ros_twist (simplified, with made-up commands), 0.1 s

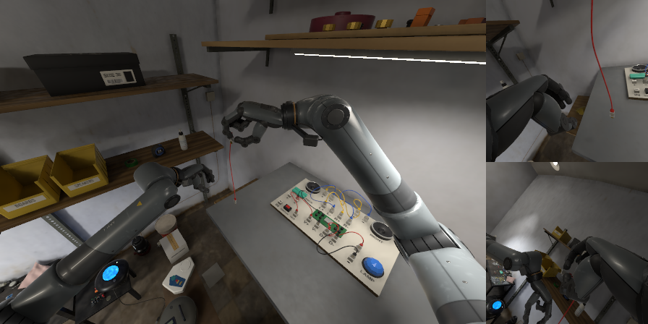R 512 32 1275, 11 66 -74, 12 73 67, 1, tips 17 33 108, 25 55 110, 6 45 65, -13 42 58. L 591 135 1033, 15 -40 -90, -96 17 -24, 29, tips 17 -24 123, 26 -69 124, 6 -70 124, -13 -41 67. Base. Head 0 36. Camera 137 0 1471, 81 0 -59, 0 -100 0

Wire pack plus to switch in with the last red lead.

right_twist: {linear: {x: 0.000, y: 0.000, z: 0.000}, angular: {x: 0.00, y: 0.00, z: 0.00}}
right_gripper: {position: 0.001}
right_thumb: {thumb_x: 0.000, thumb_y: 0.000, thumb_z: 0.000}
right_index: {index_x: 0.000, index_y: 0.000, index_z: 0.000}
right_middle: {middle_x: 0.000, middle_y: 0.000, middle_z: 0.000}
right_ring: {ring_x: 0.000, ring_y: 0.000, ring_z: 0.000}
left_twist: {linear: {x: 0.002, y: -0.051, z: -0.156}, angular: {x: -0.69, y: -0.25, z: -0.70}}
left_gripper: {position: 0.028}
left_thumb: {thumb_x: 0.000, thumb_y: 0.000, thumb_z: 0.000}
left_index: {index_x: 0.000, index_y: 0.000, index_z: 0.000}
left_middle: {middle_x: 0.000, middle_y: 0.000, middle_z: 0.000}
left_ring: {ring_x: 0.000, ring_y: 0.000, ring_z: 0.000}
cmd_vel: {linear: {x: 0.000, y: 0.000}, angular: {z: 0.00}}
head: {pan: 0.00, tilt: 0.00}
